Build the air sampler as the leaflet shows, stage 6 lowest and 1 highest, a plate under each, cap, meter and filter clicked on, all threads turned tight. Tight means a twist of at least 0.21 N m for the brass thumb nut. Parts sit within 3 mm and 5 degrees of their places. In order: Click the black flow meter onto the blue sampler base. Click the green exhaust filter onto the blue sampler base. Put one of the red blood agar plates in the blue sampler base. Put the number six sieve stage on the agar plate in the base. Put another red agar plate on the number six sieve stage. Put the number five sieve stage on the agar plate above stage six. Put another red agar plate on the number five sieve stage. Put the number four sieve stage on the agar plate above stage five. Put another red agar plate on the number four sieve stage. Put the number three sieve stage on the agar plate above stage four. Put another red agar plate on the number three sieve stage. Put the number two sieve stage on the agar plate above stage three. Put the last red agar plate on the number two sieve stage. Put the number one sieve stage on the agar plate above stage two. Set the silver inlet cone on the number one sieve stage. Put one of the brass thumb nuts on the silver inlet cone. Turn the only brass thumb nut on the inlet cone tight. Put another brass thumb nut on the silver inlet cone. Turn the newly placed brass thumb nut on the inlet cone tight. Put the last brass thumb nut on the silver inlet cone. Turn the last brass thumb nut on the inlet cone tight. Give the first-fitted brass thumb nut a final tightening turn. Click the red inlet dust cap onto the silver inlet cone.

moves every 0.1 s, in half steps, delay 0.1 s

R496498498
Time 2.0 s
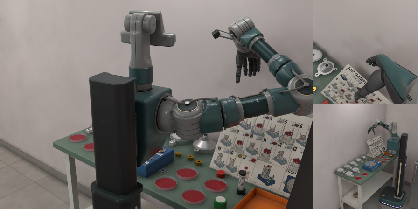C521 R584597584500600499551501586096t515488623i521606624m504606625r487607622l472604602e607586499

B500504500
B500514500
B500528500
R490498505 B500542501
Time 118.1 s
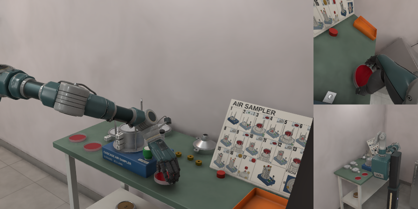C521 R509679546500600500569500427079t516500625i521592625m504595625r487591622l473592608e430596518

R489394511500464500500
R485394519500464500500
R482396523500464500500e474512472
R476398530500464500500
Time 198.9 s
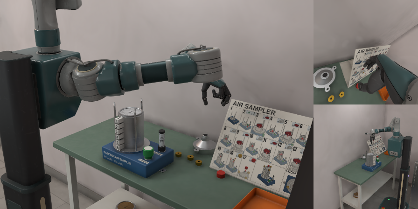C521 R558626589501600500600499491048t515517624i523579625m506580625r490540565l478539559e535564505

R486566591502530500500t500494500i500503500m501502500r500500501l501500501
R488578581500530500500i500503500
R489588569500530500500m500504501
R492596553502530500500
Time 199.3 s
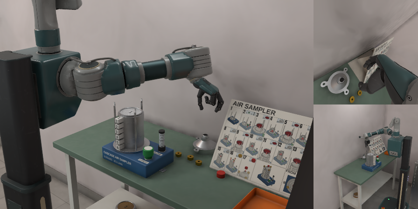C521 R555641608500600499595500469051t515515624i524581625m507581625r490540566l479539559e531569533

R493598537502528500500
R495586520502524500500t500499500
R497566508500518500500
R498534500500510500500
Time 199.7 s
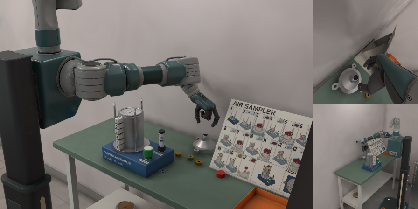C521 R555659615500600500588500453054t515513624i524581625m506582625r490540566l479539559e525582549

R496510498
hold
hold
R498518504500500498500
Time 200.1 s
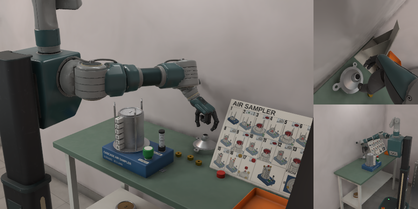C521 R555663615499600500586500449054t515513624i524581625m506582625r490540566l479539559e523585551

R499542508
R498556506
R498552502
R498542498502500498500
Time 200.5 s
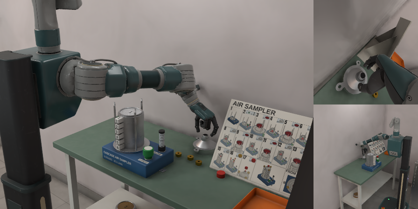C521 R555672617500600500586500449054t515512624i524581625m506582625r490540566l479539559e521589554

R496530498t500503500i500497500m500497500
R496514498t500509500i500492500m500491500
R498502500500500500500t500512500i500488500m500488500
R498498500t500511500i500488500m500488500
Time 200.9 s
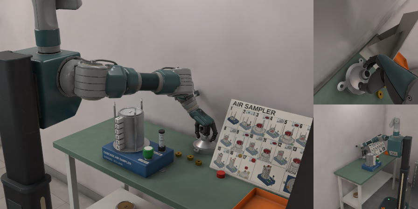C521 R555678617501600500586500449048t515515624i524578625m506579626r490540566l479539559e519593555

Rt500502500i500499500m500498499
Rt501513497i499495499m500493497r500500498l500500499
Rt502527491i498488497m500487495r500500497l500500497
Rt504537485i498482494m499482493
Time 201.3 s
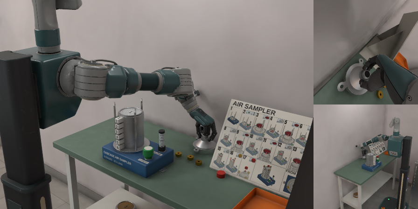C521 R555678617501600500586500449030t515525624i523570625m506570625r490540565l479539559e519593555

Rt504535486m499482493r500500497
Rt504536485i498481494m499479492r500500497l501501498
Rt503529489i498485496m500483494l501501498
Rt502525492i499487497m501485496r500500497l501501498
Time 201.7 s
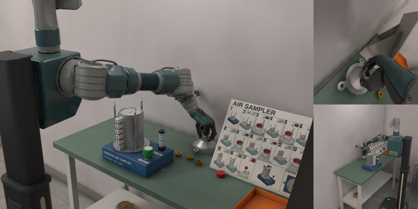C521 R555678617501600500586500449027t516526624i523568625m505569625r490540561l479540556e519593555

Rt502524492i499488497m501486495l500500498
R498494498t501522493i499489497m501487496r500501497l500500498
R494474498500498500500t500521494i498490498m500488496l500500498
R488448497500494500500r500501498l500501498
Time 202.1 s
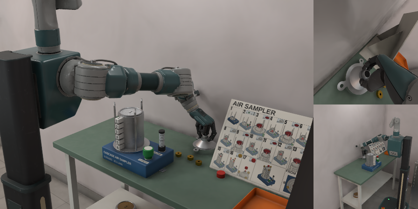C521 R555677617501600500586500449028t516526624i524568625m506569625r490541558l479540553e519593555

R467424492500484500500t501523493i498489497m500487495
R447414488500478500500t502525492m500486495r499501499
R435410485500474500500i498488497l500501499
R431412485500474500500r499501499
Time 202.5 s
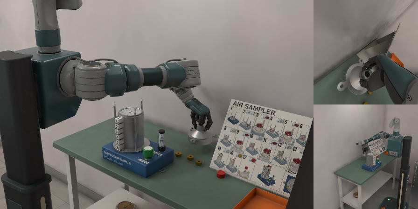C521 R547662615501600500592500460028t515526624i524568625m506569625r490542557l478541552e524584549

R429416485500474500500r500501499e514442471
R427418485500472500500e510448475
R427418485498472500500e508456475
R425418485500474500500e505458480
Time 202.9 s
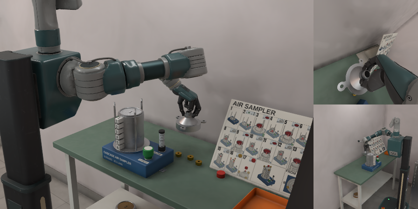C521 R533645612501600501598499479028t515526624i523568626m506569625r490543556l478542551e528572541

R425420483500474500500
R423422483498472500500
R421422484498472502500t502524492i499489496m500487495
R421424484500474502500
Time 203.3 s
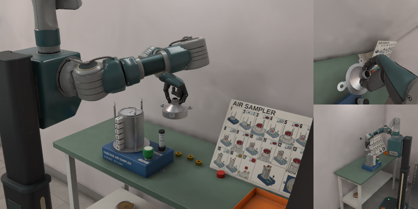C521 R519631609501600501600499496028t515526624i523568626m506569625r490543556l478542551e529563537

R419426482500474500500
R417428482500474500500t502526492i498488497m499486495
R415432482498474500500t502528490i498487496m499485494e482446503
R413436482498472500500e474434506
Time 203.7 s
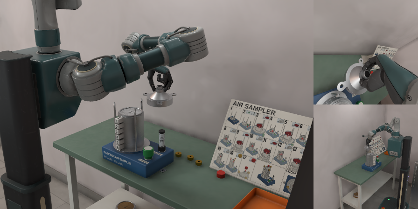C521 R501614605500600501598499518028t515526624i524568625m506569625r490543556l478542551e527555536

R409440482500472500500e472438508
R404452481500474500500e467436510
R406482481500474500500e465452520
R412514480498474500500e474480530
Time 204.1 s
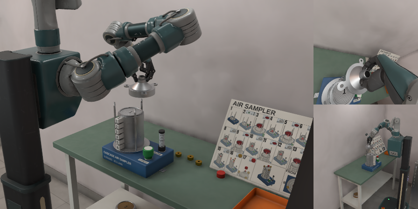C521 R482603601501600501593499536028t515526624i524568625m505569625r490543556l478542551e521541538

R441538488498478502500e490508529
R474548494500484502500e503524518
R492540499t502526491m500485495e507522510
R498524498500498500500e504514506
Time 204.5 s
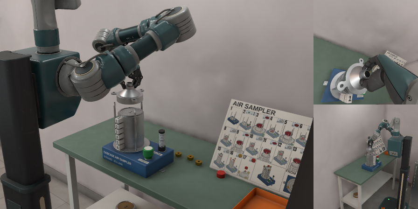C521 R472611599500600501587500549028t515526624i524568625m505569625r490543556l478542551e518540544

R496510500e502506504
R496506500e502504502
hold
Rt502525492i498488497m500486495
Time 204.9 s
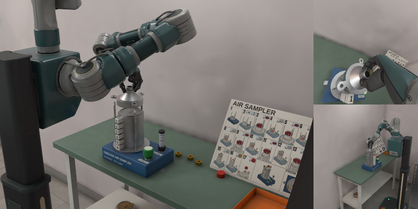C521 R472614599500600500587500550028t515526624i524568625m506569626r490543556l478542551e518542546

hold
hold
R498500498t501524492
R500504496496498500500t501523493i498489497m500487495
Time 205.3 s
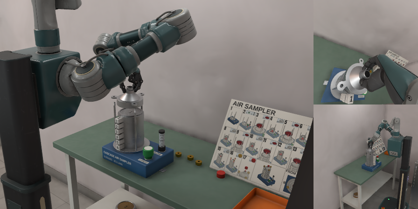C521 R472614599500600501587500550028t516526624i524568625m506569626r490543556l478542551e518542546

R500506496
R500508496496500500500
R498508498498500498500
R498508498
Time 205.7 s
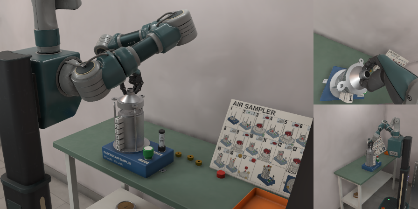C521 R473616598500600498587501550028t515525624i523568625m506569626r490543556l478542551e518543546

R498508500
R498510500
R496508500t501524492
R496508498
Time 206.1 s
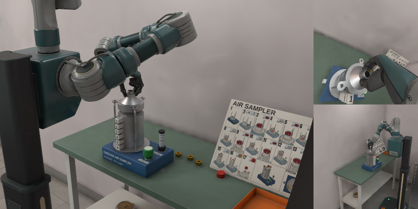C521 R473619598500600498586501550028t515525624i523568625m506569625r490543556l478542551e518545547

R496510498
R498510498t501526491i499488496m500486495
R498510500
R498510500
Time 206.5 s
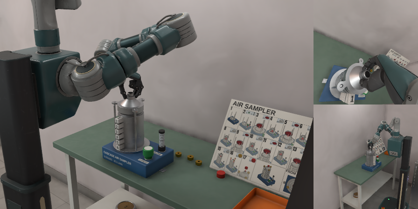C521 R473620598500600498586501550028t515525624i523568625m506569625r490543556l478542551e518546547

R496508500
R496508498t502527491i498487497
R498508498m500485494
R498510498
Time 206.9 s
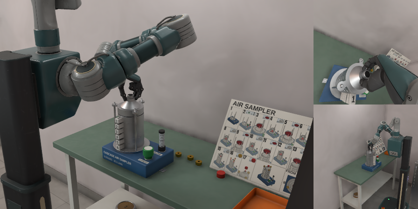C521 R473623598500600498586501550028t515526624i524568625m506569626r490543556l478542551e518547548

R498508500
R498496498t501524492i498489496m500487495
R498494498
hold
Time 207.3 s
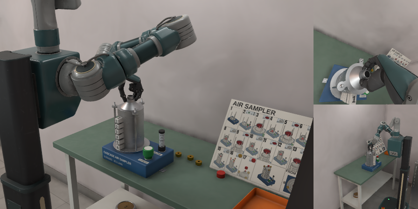C521 R473624598500600498586501550028t515525624i524567625m506569625r490543556l478542551e519548549

hold
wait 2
Rt501521494i498491498m500489497
R498500500t500509498i499496499m500495499
Rt500499500i500501500m500501500
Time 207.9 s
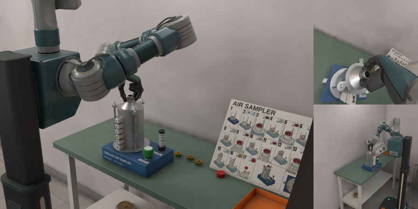C521 R473624598500600498586501550028t515525624i524568625m506569626r490543556l478542551e518548549

Rt500499500
R498498498t500499500i500502500m500502500
R498494498t500501500i500500499m500500499
R498470498t500499500i500502500m500502500
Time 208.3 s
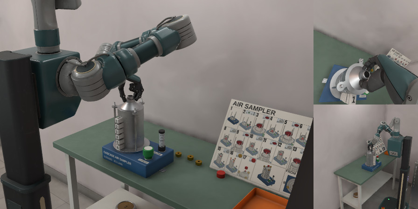C521 R473624598500600498586501550032t516522624i524569625m506571626r490543556l478542551e519548549

R498440498t500496499i500504500m500504500
R504414498r500499501l500499501
R518406497t500497500m500502500r500497503l500500503
R550434495r500498506l500499504
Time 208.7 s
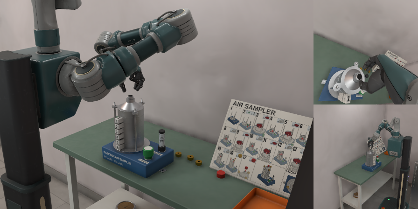C521 R473613598500600498586501550039t516520624i524573625m506574626r490542556l478542551e519542544

R578476493t500500501l501498506
R589526490r500500503
R586558490502502500500r500500502l500499502e540548437
R576576493r500500502l500500502e533552450
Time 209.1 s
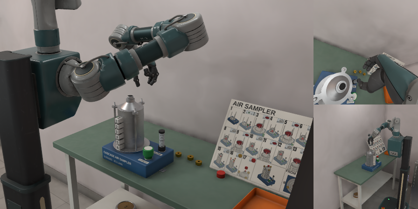C521 R490608596500600498586501550040t515519625i524574625m506574625r490540562l479540557e526544529

R568582493i500501501r500500502e529556456
R566586493r500500502e525556458
R566586491r500500502e521552458
R564588492r500500502l501499501e516552467
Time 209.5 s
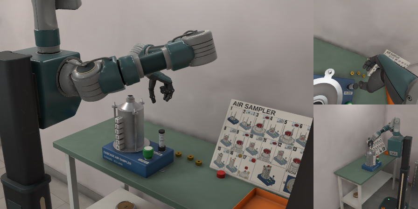C521 R503624595500600498587501550041t515519625i524575626m506574625r490540564l478540559e532555520

R560590494e514548471
R558592494502500500500e510546475
R558592494e508546477
R556592494e505544488
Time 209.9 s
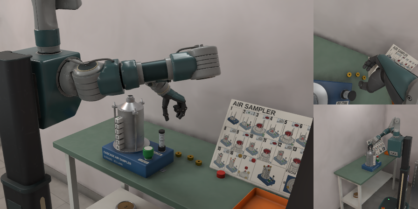C521 R519645594499600499587501550041t515519625i524575626m506574625r490540566l479539560e534565514

R554594494502502498500e505540492
R552594494e504540498
R548592495e502540506
R538578495502500500500e498538504
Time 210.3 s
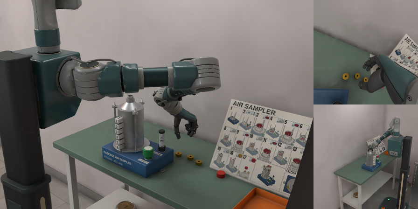C521 R529663593500600499587501549041t515519625i524575626m506574625r490540566l479539560e535574513

R528558496e500542494
R514530497e499534490
Re500516494
hold
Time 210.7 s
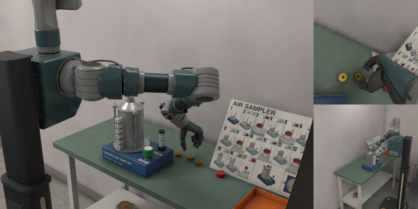C521 R536676592500600500587500549041t515519625i524575626m506574625r490540566l479539560e535582513

hold
hold
hold
R496518502
R496540504
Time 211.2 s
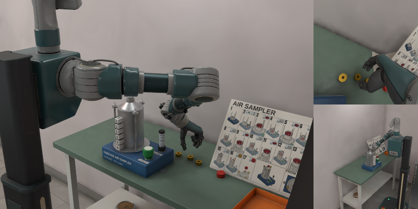C521 R536676592500600500587500549041t515519625i524575626m506574625r490540566l479539560e535582513

R496552504
R498548502
R496538498
R496528498t500504500i500496500m500497500
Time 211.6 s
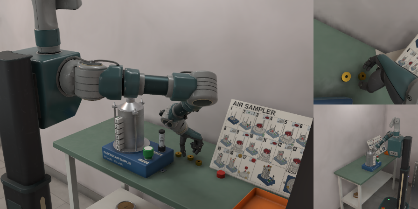C521 R535686593500600500587500549041t515519625i524575626m506574625r490540566l479539560e534587517

R498514500t500509500i500490500m500491500
R498504500500502500500t500505499i500497499m500498499
Rt501517496i499491498m500492498r500501498l500501498
R498498498500498498500t499503500i500495500m500496500r500501500l500501500
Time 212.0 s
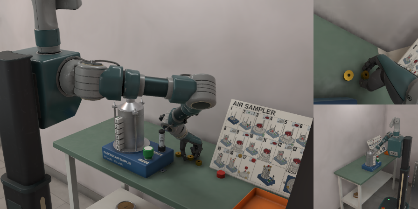C521 R535690593500600500587500549028t516525625i524568626m506569625r490540566l479539560e534589518

R498498498500498498500t499501501i500497501m500496501r500500501l500500501
Rt500501500i500501500m500498499r500500501l500500501
Rt502519493i499493497m500493496r500500498l500500498
Rt502524491i498491496m500491495r500500497
